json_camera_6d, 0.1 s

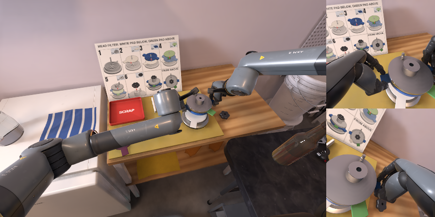R 231 -36 691, 0 64 77, 3 -77 64, 11, tips 16 29 123, 25 63 126, 6 51 121, -14 42 57. L 83 -10 669, 49 47 74, 35 67 -66, 9, tips 16 -26 123, 25 -59 125, 6 -45 64, -14 -43 56. Base. Head -5 50. Camera 627, 0 -64 -77
{"right": {"position": [0.231, -0.036, 0.691], "rotation": [-1.000, -0.023, 0.013, 0.026, -0.765, 0.643], "gripper": 0.011, "thumb": [0.016, 0.029, 0.123], "index": [0.025, 0.063, 0.126], "middle": [0.006, 0.051, 0.121], "ring": [-0.014, 0.042, 0.057]}, "left": {"position": [0.083, -0.010, 0.669], "rotation": [0.797, -0.581, -0.164, 0.352, 0.667, -0.657], "gripper": 0.009, "thumb": [0.016, -0.026, 0.123], "index": [0.025, -0.059, 0.125], "middle": [0.006, -0.045, 0.064], "ring": [-0.014, -0.043, 0.056]}, "base": [0.000, 0.000, 0.000], "head": [-0.088, 0.873]}

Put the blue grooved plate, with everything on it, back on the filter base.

{"right": {"position": [0.231, -0.036, 0.691], "rotation": [-1.000, -0.023, 0.015, 0.027, -0.766, 0.643], "gripper": 0.000, "thumb": [0.019, 0.048, 0.118], "index": [0.024, 0.048, 0.121], "middle": [0.006, 0.051, 0.121], "ring": [-0.013, 0.043, 0.056]}, "left": {"position": [0.081, -0.008, 0.670], "rotation": [0.797, -0.580, -0.167, 0.349, 0.669, -0.656], "gripper": 0.000, "thumb": [0.022, -0.059, 0.111], "index": [0.022, -0.029, 0.109], "middle": [0.006, -0.045, 0.064], "ring": [-0.014, -0.043, 0.056]}, "base": [0.000, 0.000, 0.000], "head": [-0.087, 0.871]}
